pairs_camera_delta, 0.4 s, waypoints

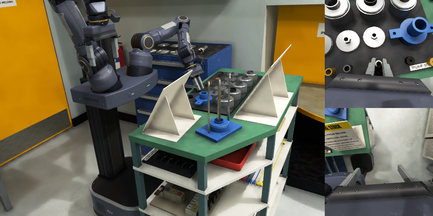R -210 -181 1000, 7 91 42, -54 39 -75, 110. L 218 -117 1586, 40 92 1, -73 33 -60, 19. Base. Camera 1453, -7 -91 -42

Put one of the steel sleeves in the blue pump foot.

R: position x=+0 y=+0 z=+0 rotation rx=+0.0 ry=+0.0 rz=-0.1 | L: position x=-2 y=-23 z=-13 rotation rx=-0.1 ry=+0.1 rz=+0.0 grip=-19 | base forward=+0 left=+0 turn_left=+0.0
